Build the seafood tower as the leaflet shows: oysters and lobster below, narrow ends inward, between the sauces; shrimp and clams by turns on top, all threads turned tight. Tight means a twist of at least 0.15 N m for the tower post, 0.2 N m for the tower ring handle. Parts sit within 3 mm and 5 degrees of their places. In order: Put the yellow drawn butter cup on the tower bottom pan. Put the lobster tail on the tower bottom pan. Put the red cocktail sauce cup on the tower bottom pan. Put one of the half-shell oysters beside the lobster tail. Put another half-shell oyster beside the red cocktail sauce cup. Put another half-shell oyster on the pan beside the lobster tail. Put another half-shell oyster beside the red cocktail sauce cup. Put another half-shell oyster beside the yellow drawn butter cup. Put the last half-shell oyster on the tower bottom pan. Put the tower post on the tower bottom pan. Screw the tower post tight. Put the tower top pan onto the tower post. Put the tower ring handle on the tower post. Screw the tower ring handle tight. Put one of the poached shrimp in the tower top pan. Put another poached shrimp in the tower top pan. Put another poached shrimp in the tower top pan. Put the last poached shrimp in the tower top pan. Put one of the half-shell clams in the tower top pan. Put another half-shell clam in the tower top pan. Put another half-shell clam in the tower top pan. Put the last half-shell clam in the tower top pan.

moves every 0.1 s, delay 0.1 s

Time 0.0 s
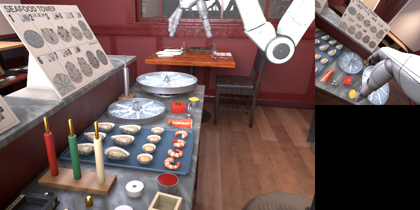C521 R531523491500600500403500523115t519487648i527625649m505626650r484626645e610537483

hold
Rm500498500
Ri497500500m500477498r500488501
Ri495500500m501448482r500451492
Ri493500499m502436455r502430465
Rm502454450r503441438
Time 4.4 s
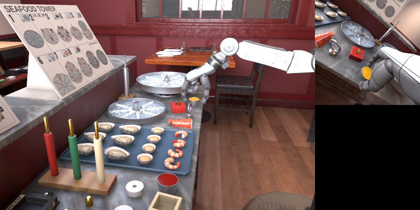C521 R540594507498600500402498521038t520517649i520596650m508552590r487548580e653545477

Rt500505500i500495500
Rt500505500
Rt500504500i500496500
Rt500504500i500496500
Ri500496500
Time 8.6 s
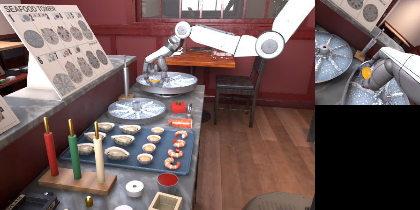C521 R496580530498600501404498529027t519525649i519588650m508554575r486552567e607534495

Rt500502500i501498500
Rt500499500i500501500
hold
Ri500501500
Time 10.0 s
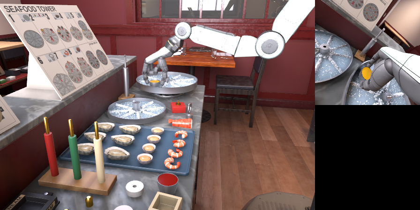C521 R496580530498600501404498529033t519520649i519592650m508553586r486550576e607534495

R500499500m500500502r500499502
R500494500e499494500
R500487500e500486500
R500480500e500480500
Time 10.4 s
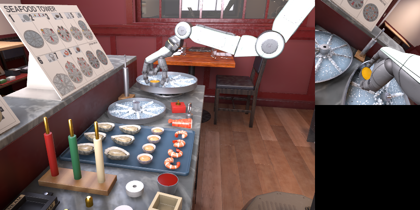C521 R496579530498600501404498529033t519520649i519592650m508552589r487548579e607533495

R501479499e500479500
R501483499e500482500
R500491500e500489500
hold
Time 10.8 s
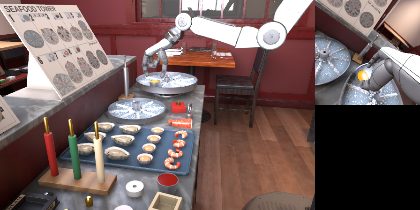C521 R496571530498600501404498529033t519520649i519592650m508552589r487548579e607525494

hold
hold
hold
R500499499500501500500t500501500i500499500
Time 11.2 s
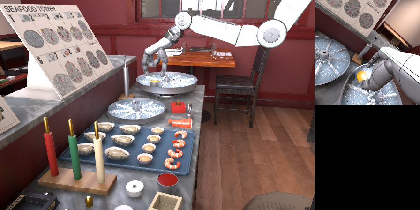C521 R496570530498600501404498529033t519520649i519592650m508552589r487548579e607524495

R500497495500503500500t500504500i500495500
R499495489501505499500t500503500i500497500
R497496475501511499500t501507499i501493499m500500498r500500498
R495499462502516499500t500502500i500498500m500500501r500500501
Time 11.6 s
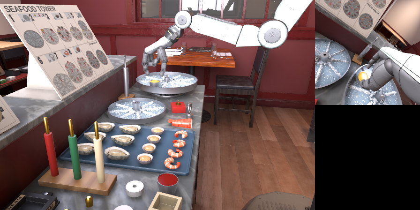C521 R496569527499600501407498536028t519523649i520589650m508552589r487548579e607524493

R497503453503519499500t500502500i500497500m500500501r500500501
R500505450503520498500t500499500i499501500m500500501r500500501
R504507448502522498500
R508509447502523498500
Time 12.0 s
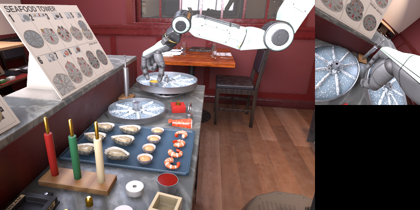C521 R495570506502600505421498561025t519525649i520586650m508552590r487548580e607525483

R513512448503523497500
R517513449502523497500
R522514451501524497500
R527514454501524496500
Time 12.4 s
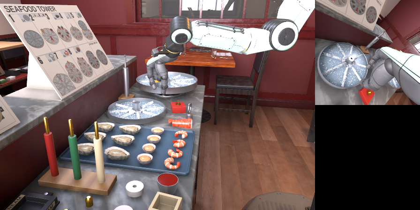C521 R502576483507600507448497585025t519525648i519587650m508552590r487548580e603523471

R531515457501523495500
R534517460500523496500
R534518466500522496500
R532518472499520496500
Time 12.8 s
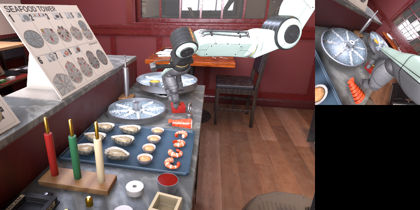C521 R516583465513599506480497598025t519525648i519587650m508552590r487548580e600520461

R524516480499515497500t500501500
R514513489499510497500
R507508496
R502503499499502499500
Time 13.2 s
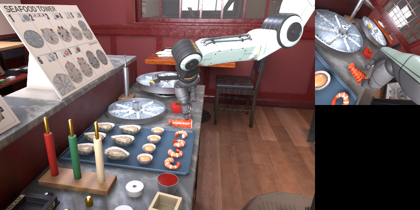C521 R525589457517599503500497600025t519526648i519587650m508552590r487548580e599518457

hold
hold
hold
R500503500
R500507500499500500500
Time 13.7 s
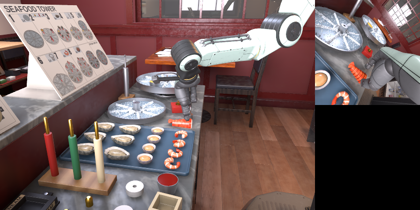C521 R525589457517598502501498600025t519526648i519587650m508552590r487548580e598518457

R500512500
R500515500
R500514500
R500512500
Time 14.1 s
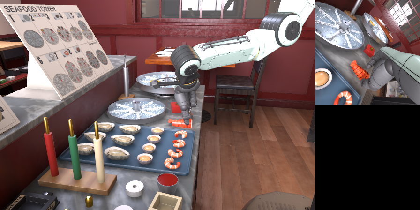C521 R525594457517598501501498600025t519526648i519587650m508552590r487548580e597517456

R500508500
R500504500
R500502500
hold
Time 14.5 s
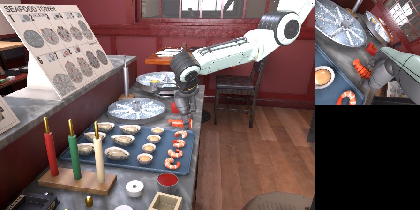C521 R525597457517598501501498600024t519526648i519587650m508552589r487548580e596516456

Ri500499500
Rt501504500i501496500
hold
Ri500496500
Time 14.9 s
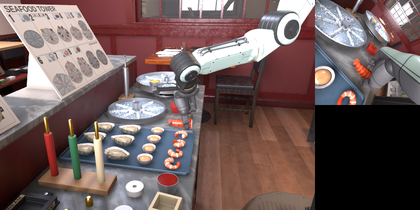C521 R525597457517598501501499600023t519527648i520585650m508552589r487548580e596516456

Rt501504500i500496500
Ri500496500
Rt500505500i500495500
Rt501505500i501495500
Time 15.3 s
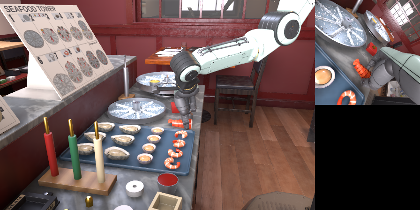C521 R525597457517599501501499600020t519528649i520581650m508552589r487548580e596516456

Rt501502500i500499500
Rt501505499i500496499m500500499r500500499
Rt501509498i501493498m500500496r500500496
hold
Rt501510498i501493498m500500496r500500496
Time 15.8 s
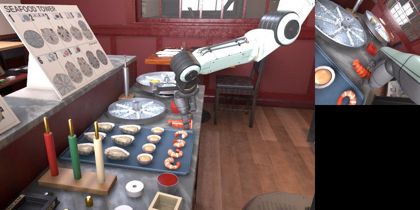C521 R525597457517599501501499600018t519528649i520579650m508552588r487548578e596516456

Rm500500496r500500497
Rm500500496r500500497
Rt502509499m500500496r500500497
Rm500500496r500501497
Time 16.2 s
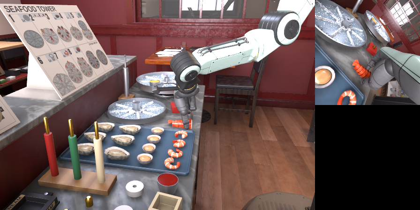C521 R525597457517599501501499600017t518529649i521578649m508552583r487548574e596516456

Rt501507499i500496499m500500498
Rt500502500i500499500m500500501r500500501
Rt500499500i500501500m500500503r500499502
hold
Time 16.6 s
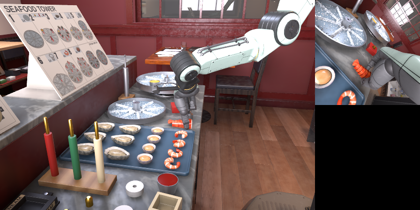C521 R525597457517599501501499600018t518529649i520579650m508552580r487549571e596516456

Rt500499500m500500501
Rt500498500i500501500
Rt500496500i500502500
Ri499503500
Rt500495500
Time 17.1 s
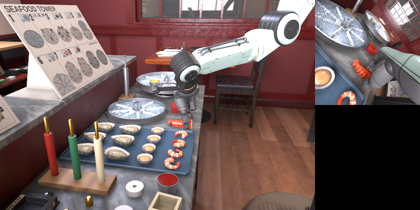C521 R525597457517599501501499600021t518527648i520582650m508552582r487548573e596516456

Rt500495500i500501500
Rt500495500
R500502500t500495500
R500503500t502500500m500500508r500500507
Rt501504501i500497501
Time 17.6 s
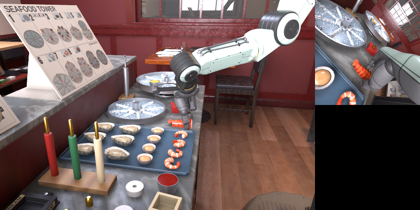C521 R525598457517598501501499600024t518524648i520583650m508552582r487548573e596516456

hold
Rt501505500i500495500
Rt502506500i501492500
Rt502507500
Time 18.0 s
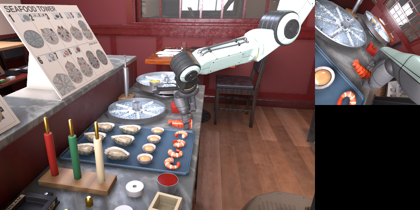C521 R525597457517599501501498600022t518527649i520582651m508552590r487548580e596516456

Ri501491499
Rt501503499i501493498
Rt501506498i501489497m500500497r500500498
Rt502508498i502488497m500499496r500500496
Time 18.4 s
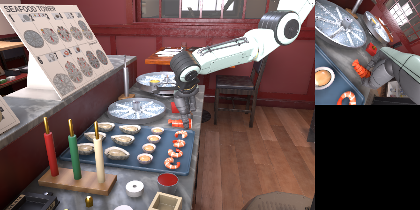C521 R525597457517599502501498600018t519529649i520580651m508552590r487548580e596516456

Ri502489497
Rm500500496r500500496
Rt501508499m500500496r500500497
Rm500500496r500500497
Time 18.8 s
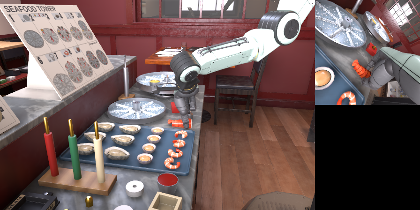C521 R525597457517599502501498600016t519530648i521578650m508552584r487548575e596516456

Rm500500496r500501497
R501502499
R501496500500499499500m500500496r500501497
R501487500500497500500
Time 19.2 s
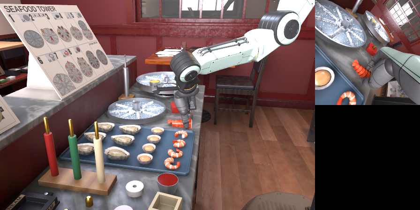C521 R525597457517598501501498600016t519530649i521578650m509552580r487549571e596516456

R500476502500493500500i501493499m500501497r500501497
R501469505500489500500t501506499i500495499m500502500r500501499
R502465510500487500500i500494499m500501501r500501501
R503465516500486500500t502507498i501493498
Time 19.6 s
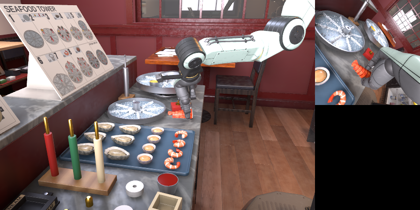C521 R525586458517599503489499599017t519529649i521578650m509553577r487550569e602520458

R504468524500487500500t502508498i501492498
R505472532500488500500t501509498i501491498m500500499r500500499
R506477538500489500500m500501499r500501498
R507482542501490500500m500501498
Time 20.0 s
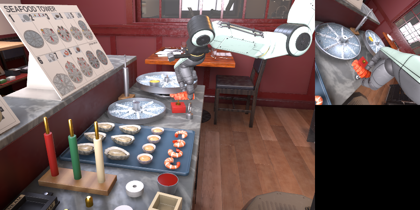C521 R527573470516599506469499595017t519529648i520578650m509553577r487551569e612526464

R507488544501491500500
R507493545501493500500
R507496546501496500500
R507499546501497500500
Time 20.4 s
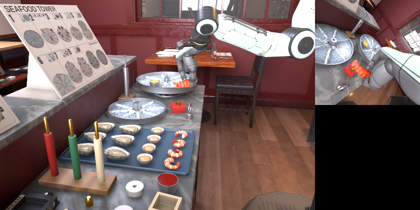C521 R530568490515599508458499591018t519529648i520578650m509554576r487552568e620530472

R507501546
R507503545
R506504545501502500500
R507506545500504500500
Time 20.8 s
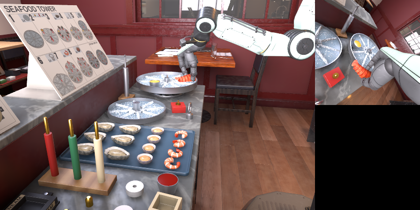C521 R534568510515598508456499590018t519529648i520578650m509554576r487552568e625532478

R507507545500506500500
R507508545501507500500
R506509545501509501500
R506511545501510501500
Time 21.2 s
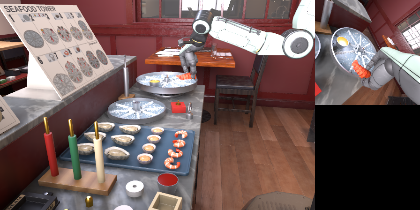C521 R537572530516598506465500594018t519529648i520578650m509554576r487552568e625532482

R506511543501511500500
R506511541501513500500
R505510535501512500500
R503507525501509500500
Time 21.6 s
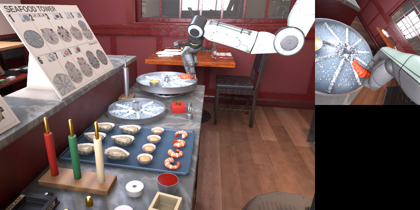C521 R540577549517598504482500598018t519529648i520578650m509554576r487552568e621530488

R502503514501505500500
hold
R500500500t501508499i501493499
Rt501505499i501495499m500500502r500499501
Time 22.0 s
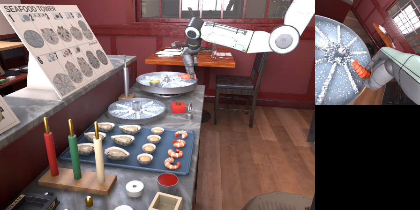C521 R540578554517598503488499599018t519529648i520578650m509554576r487552568e618529491

Ri501496499m500499503r500499502
Rm499499504r500498503
Rm499499504r500499503
hold
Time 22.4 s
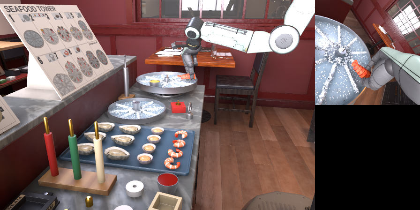C521 R540578554517598503488499599018t519529648i521579651m508553579r487550571e618529491

hold
R501503500500502500500
R501506501
R500509501500502500500
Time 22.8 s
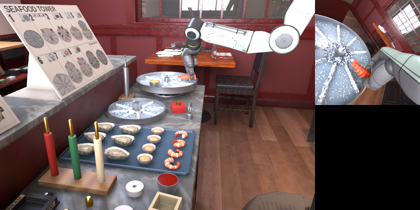C521 R541579554518598503490499599017t519529648i521579651m508553581r487550572e618529491

R501510500500502500500
R501508500
R500505500t500504499i500496499r500500501
Rt500501500i500499500
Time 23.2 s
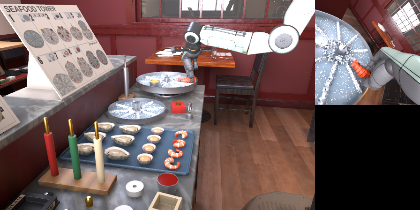C521 R541583554518598503492499600017t519529648i521579651m508553581r487550572e618529491

Rt500499500i500501500r500500499
R500500500r500500499
Rt500499500i500501500
Rt500499500i500501500
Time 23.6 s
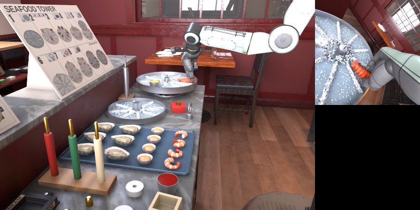C521 R541583554518598503492499600019t519528648i521580651m508553581r487550572e617529491

Rt500497500i499503500
Rm500500501r500500501
Rt500499500i499504499m500500503r500499504
Rt500501500r500499506
Rt501502500i500501499m500500503r500499506
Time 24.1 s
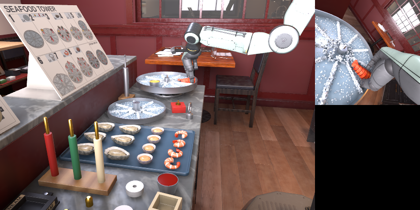C521 R541583554518598503492499600023t519526648i520583651m508553583r487550573e618529491

Rm500500503
hold
Rt500501500m500500503r500500501
Rm500500503
R500498500
